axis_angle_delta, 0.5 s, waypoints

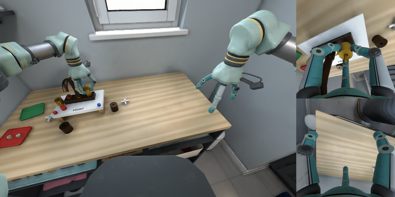R 439 -282 202, 0 0 -100, 0 100 0, 142, tips 0 -82 147, 71 41 147, -71 41 147. L 591 343 124, -6 1 -100, 35 -93 -3, 30, tips 0 23 146, 21 -11 146, -20 -11 145. Base. Camera 109 -1 510, 72 -1 -69, -1 -100 0

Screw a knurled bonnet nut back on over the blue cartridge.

right position: 0.0 0.0 0.0; rotation: -0.76 0.64 -0.11 0.1
left position: 0.0 0.0 2.3; rotation: 0.78 0.44 -0.44 0.1; gripper: 1.5; thumb: 0.0 -1.2 -0.5; index: -1.4 0.8 -0.7; middle: 1.2 1.0 -0.6
base: 0.0 0.0 0.0
